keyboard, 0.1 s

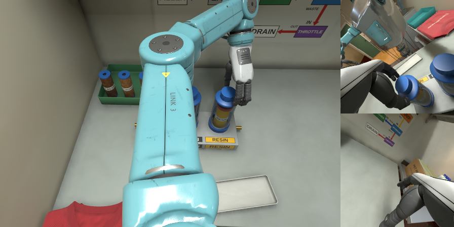R 513 413 138, 0 100 0, 53 0 85, 96, tips 15 -12 123, 21 106 124, 4 106 125. L 171 455 395, 0 100 1, -22 -1 98, 59, tips 15 -10 124, 21 -84 125, 4 -84 126. Base. Camera 671, -2 82 58, 100 2 0

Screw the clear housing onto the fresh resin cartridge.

L> r13 x1
